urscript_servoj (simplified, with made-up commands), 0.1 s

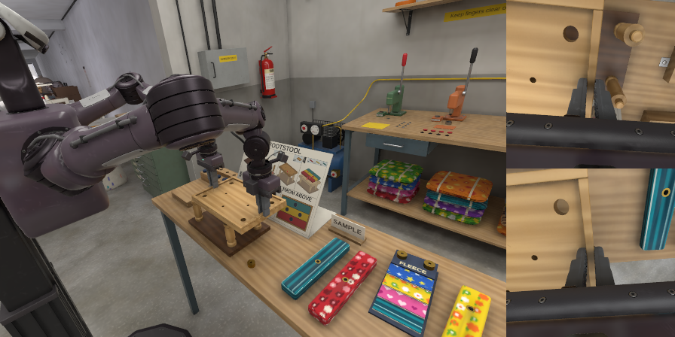R joints 125 57 -133 103 -73 14 -49, 472 -338 169, 0 0 -100, 0 -100 0, 10. L joints 109 -3 -112 80 -71 23 -7, 473 -68 172, -1 0 -100, 0 100 0, 10. Torso joints 778. Base. Camera 64 -807 589, 58 71 -41, 74 -67 -10
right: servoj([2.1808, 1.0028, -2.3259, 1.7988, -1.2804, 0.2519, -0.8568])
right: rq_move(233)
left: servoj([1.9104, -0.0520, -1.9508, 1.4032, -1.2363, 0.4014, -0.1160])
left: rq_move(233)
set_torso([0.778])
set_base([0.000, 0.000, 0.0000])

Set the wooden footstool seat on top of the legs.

right: servoj([2.1651, 0.9788, -2.3095, 1.8111, -1.2775, 0.2526, -0.8165])
right: rq_move(254)
left: servoj([1.9140, -0.0111, -1.9508, 1.4457, -1.2342, 0.3833, -0.1168])
left: rq_move(254)
set_base([0.000, 0.000, -0.0005])
